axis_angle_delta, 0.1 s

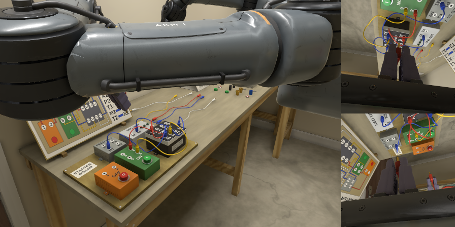R 538 -9 1121, 6 49 -87, -99 12 0, 10. L 465 215 1079, 0 -50 -87, 100 0 0, 10. Base. Camera -19 642 1353, 54 -72 -43, -80 -60 0

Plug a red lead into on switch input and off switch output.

right position: -0.9 4.9 -1.7; rotation: 0.03 -0.04 -1.00 11.0; gripper: 0.0
left position: 0.5 1.4 -0.5; rotation: -0.60 0.80 0.00 0.5; gripper: 0.0
base: 0.0 0.0 0.0
